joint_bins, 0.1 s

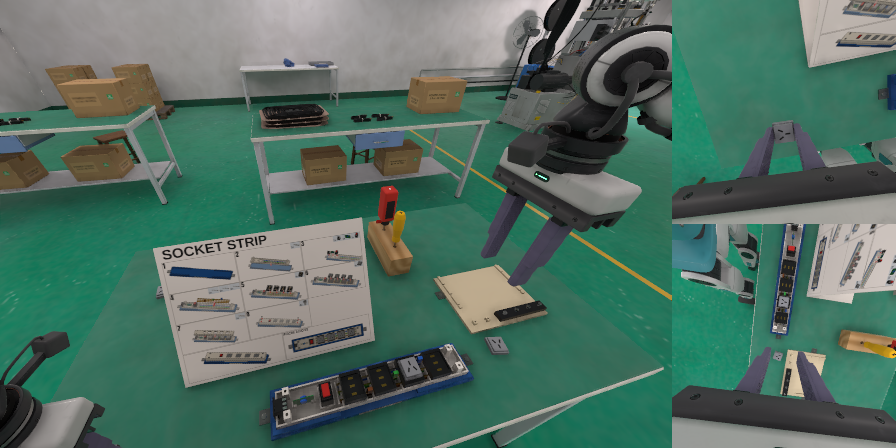R joints 124 75 -101 119 -72 104 -44, 350 -340 1107, 0 0 -100, 100 0 0, 48. L joints 87 78 -108 131 75 -74 -128, 314 313 880, 0 0 -100, -5 -100 0, 37. Torso joints 409. Base. Camera 154 -21 1391, 77 -19 -61, -24 -97 0

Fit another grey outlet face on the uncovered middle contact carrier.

128 128 128 128 128 128 128 95 128 128 128 129 128 127 128 53 128 128 128 128
